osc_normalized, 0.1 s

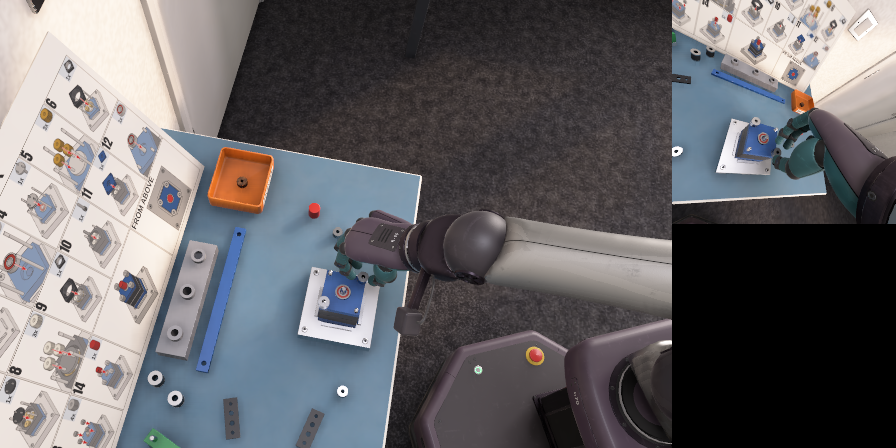R 430 -255 122, -1 0 -100, 71 -70 -1, 16, tips 15 31 125, 24 62 125, 6 62 125, -10 40 66, -21 39 59. Base. Camera 584 14 925, -15 -40 -91, -97 24 6

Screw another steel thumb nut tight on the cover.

[0.001, -0.002, 0.002, -0.002, -0.003, 0.152, 0.67, 0.000, 0.000, 0.000, 0.000, 0.000, 0.000, 0.000, 0.000, 0.000, 0.000, 0.000, 0.000, 0.000, 0.000, 0.000, 0.000, 0.000, 0.000]
